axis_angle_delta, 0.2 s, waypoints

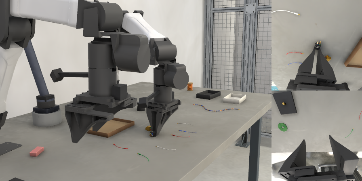R 399 -296 115, -5 0 -100, -5 100 0, 75. L 413 35 13, -1 0 -100, -99 15 1, 10. Camera 811 -825 340, -46 86 -20, 88 47 -2

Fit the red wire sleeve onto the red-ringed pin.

left position: -0.4 0.2 0.8; rotation: 0.56 0.76 -0.33 1.1; gripper: 0.0
